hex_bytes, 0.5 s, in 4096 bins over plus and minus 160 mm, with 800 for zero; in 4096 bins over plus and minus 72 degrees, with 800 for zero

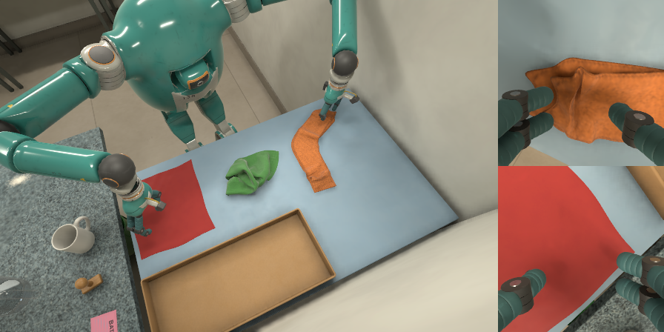R -322 708 193, -5 98 -19, -28 -19 -94, 56, tips 0 -37 146, 12 36 147, -12 36 147. L 259 782 614, 2 100 3, -61 4 -79, 44, tips 0 31 145, 12 -30 147, -12 -30 146. Base. Camera 833, -5 89 45, 100 5 0

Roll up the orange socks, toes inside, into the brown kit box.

8008008008008008008DA800800800800800800800800800829784865800800800A5A800800800800800800800800800800800800
